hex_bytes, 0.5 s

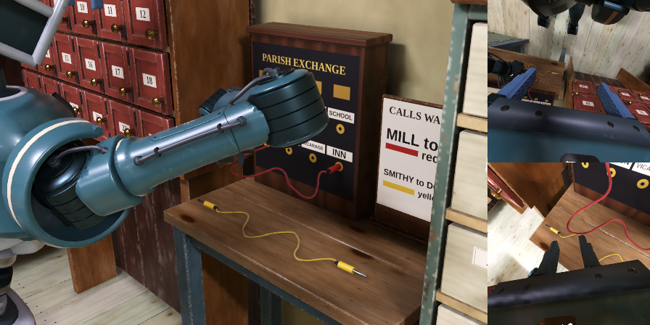R -44 419 1070, 3 72 69, 100 0 -4, 36. L -317 86 1084, 0 100 0, -66 0 75, 110. Base. Camera 594, -1 37 93, 100 3 0

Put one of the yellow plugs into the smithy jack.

7EA4C5B0EB127FB4AEAD2800800800800800800000800800800
